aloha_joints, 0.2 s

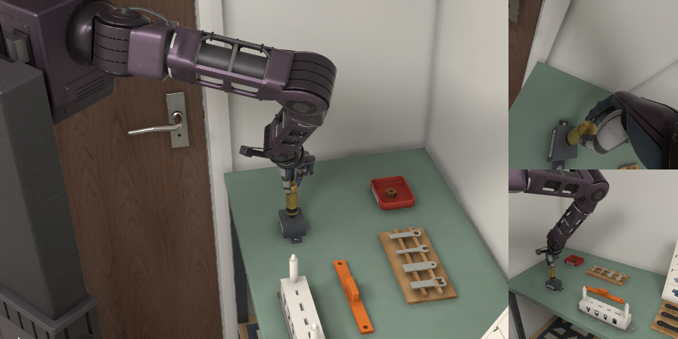R joints 75 62 -134 107 -10 -28 104, 405 -251 978, 1 1 -100, 95 31 1, 18, tips 14 21 105, 20 53 106, 5 52 105, -8 36 47, -18 35 43. Torso joints 915. Base. Camera -754 -1163 2041, 62 54 -57, 64 -77 -4
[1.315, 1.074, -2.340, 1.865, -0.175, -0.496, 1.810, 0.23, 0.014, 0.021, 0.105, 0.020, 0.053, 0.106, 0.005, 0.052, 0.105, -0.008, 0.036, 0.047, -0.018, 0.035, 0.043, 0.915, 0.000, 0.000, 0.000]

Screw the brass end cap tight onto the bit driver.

[1.131, 1.039, -2.111, 1.959, 0.056, -0.970, 1.958, 0.05, 0.016, 0.039, 0.100, 0.019, 0.043, 0.103, 0.005, 0.046, 0.102, -0.008, 0.036, 0.047, -0.018, 0.035, 0.043, 0.915, 0.000, 0.000, 0.000]
